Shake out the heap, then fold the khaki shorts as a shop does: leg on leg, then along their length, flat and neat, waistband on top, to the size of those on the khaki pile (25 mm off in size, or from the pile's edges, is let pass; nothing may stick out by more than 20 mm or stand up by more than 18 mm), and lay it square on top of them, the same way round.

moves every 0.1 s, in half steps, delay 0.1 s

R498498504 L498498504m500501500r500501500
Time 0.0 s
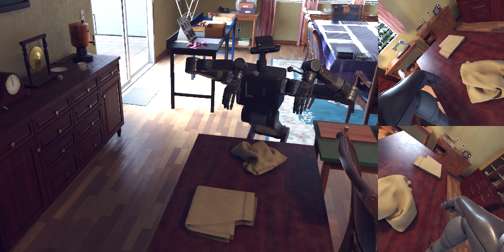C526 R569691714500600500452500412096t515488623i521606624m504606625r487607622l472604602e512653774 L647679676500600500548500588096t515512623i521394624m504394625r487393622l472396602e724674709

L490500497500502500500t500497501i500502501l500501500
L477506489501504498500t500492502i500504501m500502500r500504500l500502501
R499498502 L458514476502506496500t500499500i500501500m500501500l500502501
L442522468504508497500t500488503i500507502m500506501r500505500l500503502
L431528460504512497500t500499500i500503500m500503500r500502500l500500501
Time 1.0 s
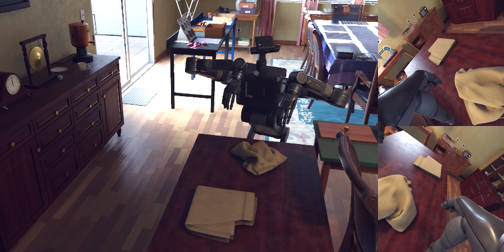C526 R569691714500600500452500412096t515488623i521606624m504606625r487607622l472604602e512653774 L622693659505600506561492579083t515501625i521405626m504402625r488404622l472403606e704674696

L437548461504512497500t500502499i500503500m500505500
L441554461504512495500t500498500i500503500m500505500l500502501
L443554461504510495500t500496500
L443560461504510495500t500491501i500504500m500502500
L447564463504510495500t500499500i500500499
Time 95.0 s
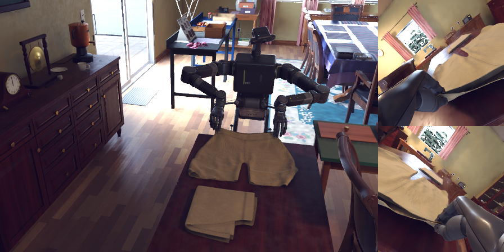C526 R551739732492592462480461410000t515538625i521550626m503548625r487547622l472549609e504684826 L633740714492592462519539590000t516460625i522447626m506449628r488453622l472451610e716702783

R511534547508500497500 L511534547508500497500
R511536547507500499500 L511536547507500499500
R510532545 L510532545
R509530542 L510530540503500499500e513510511
R508524535 L508524535e509506509
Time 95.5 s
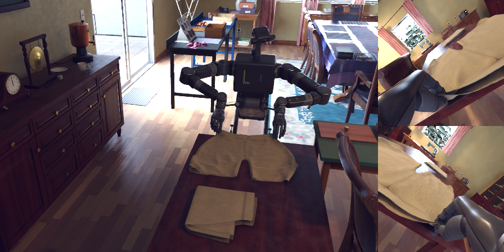C526 R553748743492594466480465408000t515538625i521550626m503548625r487547622l472549609e502687829 L635749725492594466520534592000t516460625i522447626m506449628r488453622l472451610e720705786

R506516525 L505516527
R502510514
hold
L500500500
hold
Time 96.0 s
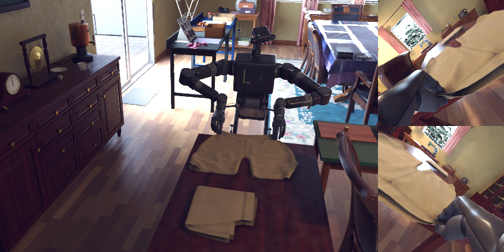C526 R553751746492594466480466408000t515538625i521550626m503548625r487547622l472549609e501689830 L636751728493594467520534592000t516460625i522447626m506449628r488453622l472451610e721706787

L501498503
hold
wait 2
R502498501 Li497520490
Rt503526488i498487494m501498497r500506501l499505501 Lt502473487i498513494m498507494r499494501l499495501
Rt501502497i500507500m500514500r499519502l498517502 Lt500499497i499494499m498488500r499484501l497485502
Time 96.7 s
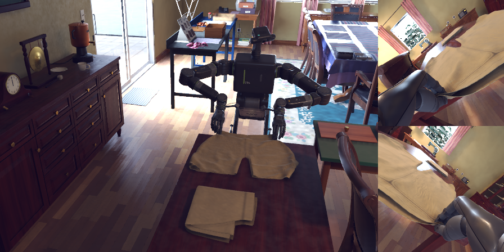C526 R554751746492594466480466408000t515538625i521551626m503548625r487548622l472550610e502689830 L636751728493594467520534592000t516459625i522446626m506449627r488452622l472450610e721706787

Rt500481500i500523501m500524501r498529500l499525501 Lt499523500i499483500m498479499r499475501l499473500
Rt501474501i501527500m501526501r500522499l501522499 Lt499528500i499479500m500478499r500477500l501474499
Rt500476501i500522499m501518500r502510498 Lt500526500i499481499m500486498r501487499
Rt500490500i500510499m501509500r502507499l502509498 Lt500511499i500489499m500490499r501491498l502492498
Ri500502500m500504500 Lt500502500l501497499
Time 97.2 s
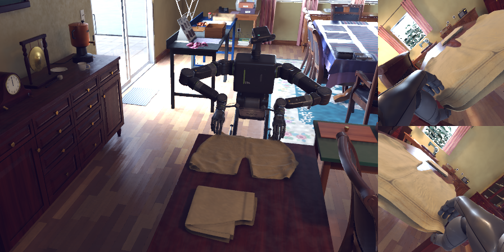C526 R554751746492594466480466408049t515515625i521579626m504577626r487575622l472577610e502689830 L636751728493594467520534592046t515485624i521424625m504425625r487425622l472420610e721706787

hold
Ri500499500l500501500
Ri500500499l500501500 Lt500501500i500499500m500499500r500499500l500499500
R501492512t500495500i500505500m500505500r500505500l500503501 L504492511t500505500i500495500m500495500r500494500l501497500
R503484526 L508482524m500495500r500495500
R504468533501500498500i500504500l500503500 L511466532502500501500l500497500
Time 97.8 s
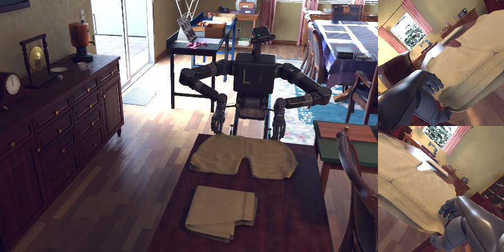C526 R554751747492594467480466408053t515513625i521580625m504581626r488581621l472583609e501689830 L636751729493594467520534592053t515487624i521419625m504419625r488419621l473417609e722706787

R503454535l500502500 L511452532504500500500l499498500
R501440529503500499500 L511436528508500497500
R501432525504500500500l500501500 L509426522511500496500l500499500e509454495
R500430518505500498500 L506416514512502497500e502448492
R498434513505500498500 L505414507515500496500e498448490
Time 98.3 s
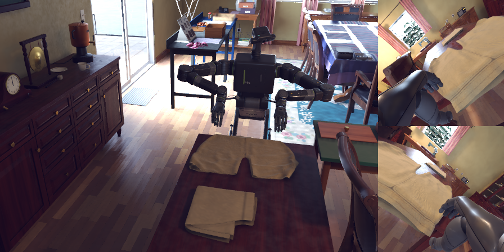C526 R554737755493595468480468408061t515509625i521584625m504584626r488585621l472587610e498681836 L639736736494596472520528594060t515491624i521416625m504416625r488415621l472413609e726696788

R497442507 L504416502515500496500e490454489
R495446506503500499500 L504416497515500496500e490454489
R495452506504500500500 L507418495515500496500
R495454506 L509418491515500496500
R496458505503500499500 L511416487512500497500
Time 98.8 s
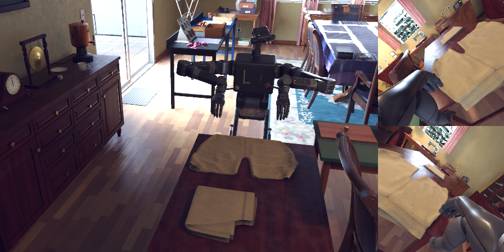C526 R553724756494596472479471406061t515509625i521584625m504584626r488585621l472587610e497674839 L641716736497599485521515597060t515491624i521416625m504416625r488415621l472413609e723685785

R496462505503500499500e500474509 L514416485512500497500
R496466505503500499500e500474509 L515422483512500497500
R498470504e499484506 L513428482512500497500
R498480504503500499500 L510440483511500496500
R497486501 L509452486508500497500
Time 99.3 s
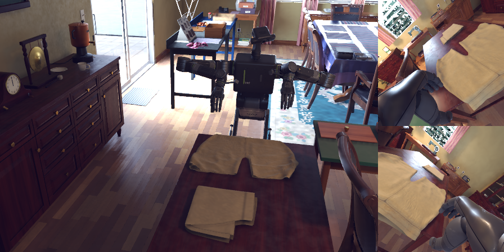C526 R552716757495596474479473406061t515509625i521584625m504584626r488585621l472587610e497670841 L644698732499600496521504598060t515491624i521416625m504416625r488415621l472413609e720678784

R497490501502500501500 L506472492504500500500
hold
L502496501500500500500
hold
L499498502
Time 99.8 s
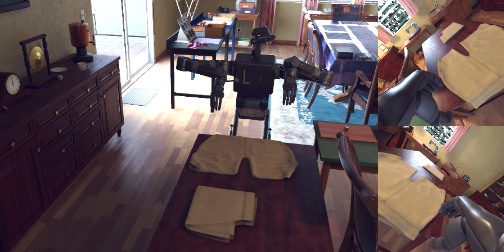C526 R552714757495597475479474406061t515509625i521584625m504584626r488585621l472587610e497669842 L645692730500600500522500598060t515491624i521416625m504416625r488415621l472413609e718675783

hold
hold
R502500501 L499500502
hold
hold
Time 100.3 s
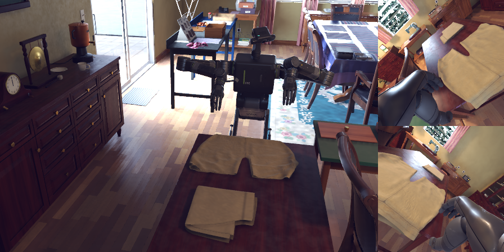C526 R552715757495597475479474406061t515509625i521584625m504584626r488585621l472587610e497669841 L645692730500600500522500598060t515491624i521416625m504416625r488415621l472413609e717675783

L501498503
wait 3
R502496501499500497500
R504490497498502495500
R507484495496504489500
R509478491496504485500
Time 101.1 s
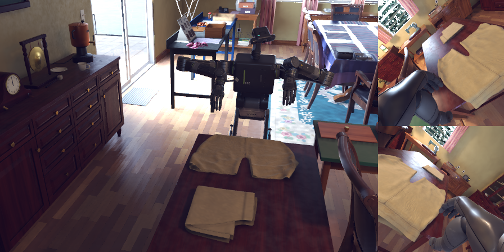C526 R553713756498596474477474406061t515509625i521584625m504584626r488585621l472587610e497669841 L645692730500600500522500598060t515491624i521416625m504416625r488415621l472413609e717675783

R511472487495504478500e496510503
R512464484493506472500e497512501
R515456483491508467500e498514499
R516448481490508462500e497516501
R518440480491510454500e498518499
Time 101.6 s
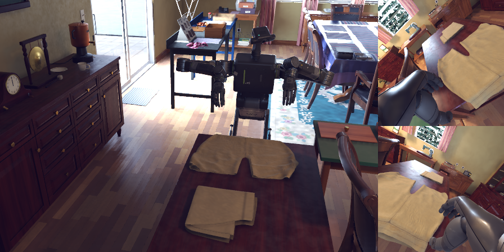C526 R557704751520593468466476409061t515509625i521584625m504584626r488585621l472587610e496672842 L645693730500600500521500598060t515491624i521416625m504416625r488415621l472413609e717675783

R529440485496510438500e497518501
R546458498507508426500
R559480511518506420500
R567500521528504423500
R572508530536504422500e499520497
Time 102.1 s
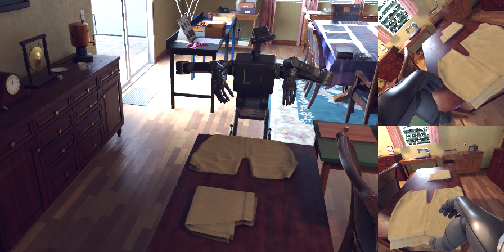C526 R571695751569568473454511412061t515509625i521584625m504584626r488585621l472587610e495678842 L645692730500600500521500598060t515491624i521416625m504416625r488415621l472413609e717675783

R574510536544504419500e498516499
R570506538549508417500e497520501
R565498536554510415500e502522496
R560490533561512414500e502520496
R551484527567516412500e502522496
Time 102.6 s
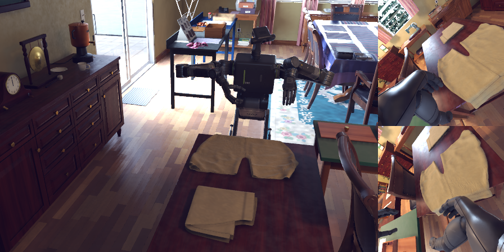C526 R589694760598512484480574435061t515509625i521584625m504584626r488585621l472587610e495682842 L645692730500600500522500598060t515491624i521416625m504416625r488415621l472413609e717675783

R542482518571518412500e502524496
R529478509576522412500e500524500
R516478499582524413500e500524500
R505480489587526411500e500526500
R492474474583528411500e500522500
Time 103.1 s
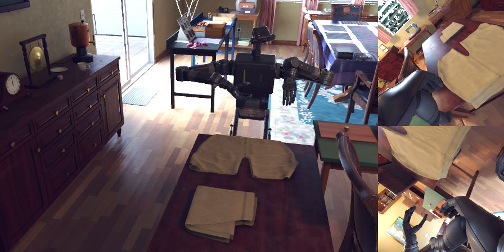C526 R595687760579461453542591495061t515509625i521584625m504584626r488585621l472587610e495688842 L645692730500600500521500598060t515491624i521416625m504416625r488415621l472413609e717675783

R478464458578534411500e501516498
R457448442572542410500e501506498
R435436431565548411500
R417432429557552414500
R405442434552554419500e502482496
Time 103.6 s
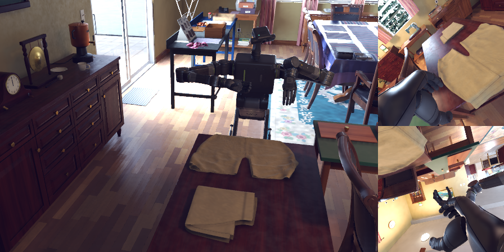C526 R583676745526462411592536511061t515509625i521584625m504585626r488585621l472587610e495689842 L645692730500600500521500598060t515491624i521416625m504416625r488415621l472413609e717675783

R401456443551556422500
R405478458549554426500
R408492474547554430500
R414508490548552432500
R423520503548550437500
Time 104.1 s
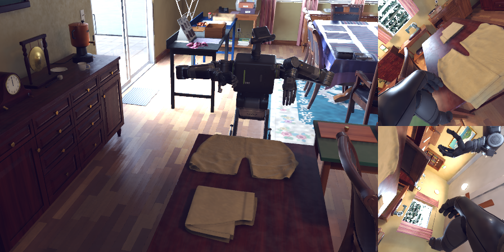C526 R554672732465515408588472462061t515509625i521584625m504585626r488585621l472587610e495683841 L645692730500600500522500598060t515491624i521416625m504416625r488415621l472413609e717675783

R435528515547546443500
R446534525546544447500e503476499
R458534533544542450500e503474499
R468536538543542452500
R479534539541542451500
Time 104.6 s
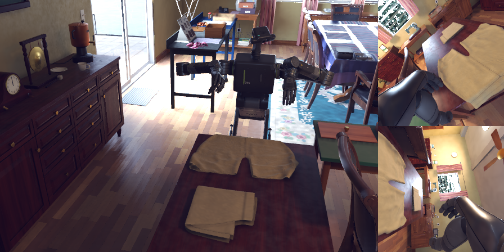C526 R541682738454563437553462424061t515509625i521584625m504585626r488585621l472587610e495678841 L645692730500600500522500598060t515491624i521416625m504416625r488415621l472413609e718675783

R490528535540542450500
R500524531538542449500
R510518525532540451500
R516512521528536456500
R519508516525532461500
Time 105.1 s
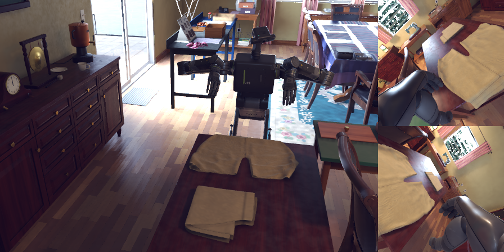C526 R541691748477595480504480402061t515509625i521584625m504585626r488585621l472587610e499675835 L645692730500600500521500598060t515491624i521416625m504416625r488415621l472413609e717675783

R520504514523528467500
R519502511517524473500
R515500510514520480500
R512500508511514486500
R508498506508510488500
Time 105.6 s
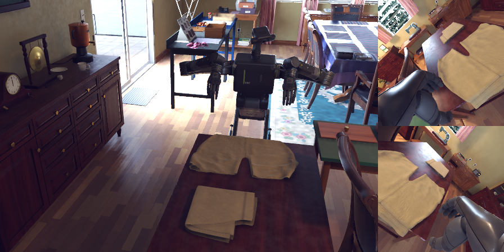C526 R546692751497600498481497402061t515509625i521584625m504585626r488585621l472587610e502674830 L645692730500600500522500598060t515491624i521416625m504416625r488415621l472413609e717675783

R505498504503506493500
R503498504
hold
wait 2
B500498501
B500493504
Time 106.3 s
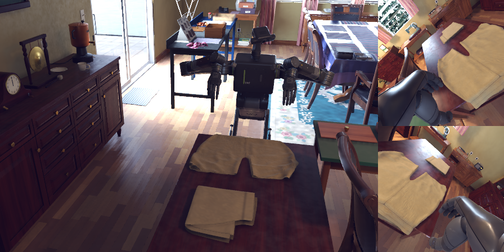C526 R547692752500600500479500402061t515509625i521584625m504585626r488585621l472587610e503674830 L645692730500600500521500598060t515491624i521416625m504416625r488415621l472413609e717675783

B499486510
B499478516
B499469521
B499462525
B498456529
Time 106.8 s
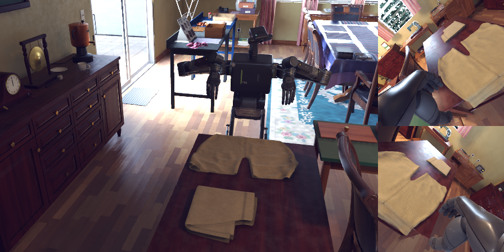C526 R545692751500600500483500402061t515509625i521584625m504585626r488585621l472587610e496674827 L643692733500600500517500598060t515491624i521416625m504416625r488415621l472413609e713675789

B499450534
B499444538
B499439541
B499435544
B499431546
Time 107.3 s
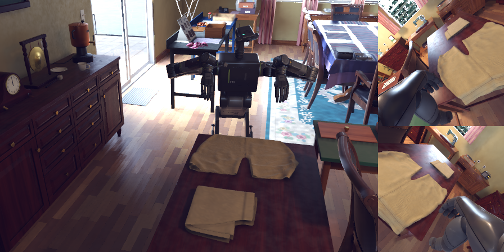C526 R534692746500600500497500400061t515509625i521584625m504585626r488585621l472587610e474674814 L634692743500600500504500600060t515491624i521416625m504416625r488415621l472413609e693675810

B499429548
B499427549
B500426550
B500426550
B500428549
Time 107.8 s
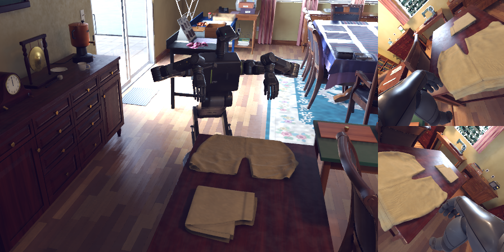C526 R522692739500600500514500401061t515509625i521584625m504585626r488585621l472587610e451674795 L620692753500600500486500599060t515491624i521416625m504416625r488415621l472413609e668675829

B499429548
B499431546
B499434544
B499440541
B499444539
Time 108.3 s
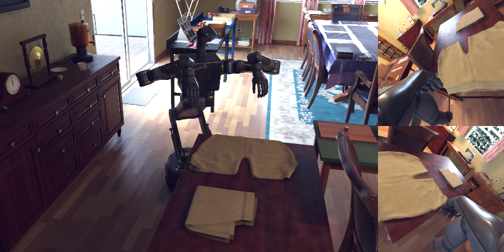C526 R512692731500600500529500404061t515509625i521584625m504585626r488585621l472587610e436674778 L607692760500600500471500596060t515491624i521416625m504416625r488415621l472413609e646675841

B499449535
B499455530
B499463525
B499470520
B499478515
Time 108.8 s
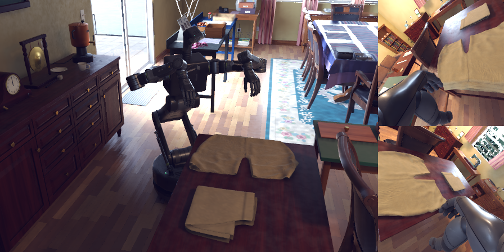C526 R505692723500600500541500409061t515509625i521584625m504585626r488585621l472587610e423674759 L596692764500600500459500591060t515491624i521416625m504416625r488415621l472413609e624675850

B499485510
hold
B500496503
B501494504
B501487509
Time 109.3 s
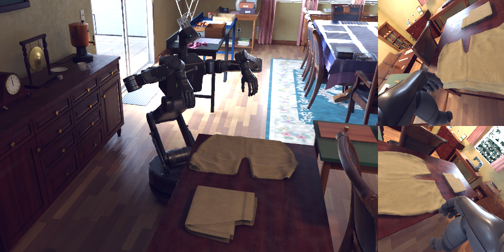C526 R505692722500600500543500410061t515509625i521584625m504585626r488585621l472587610e421674756 L595692765500600500457500590060t515491624i521416625m504416625r488415621l472413609e620675851

B502481513
B503475517
B504469520
B504464524
B504459527
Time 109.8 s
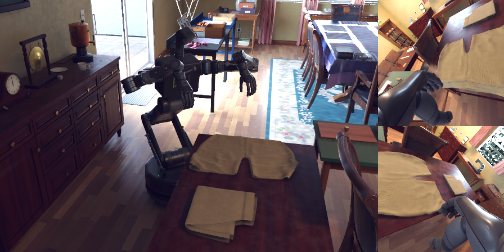C526 R503692716500600500548500412061t515509625i521584625m504585626r488585621l472587610e417674745 L590692765500600500452500588060t515491624i521416625m504416625r488415621l472413609e609675852

B505454531
B506450534
B507446537
B508442540
B509438542
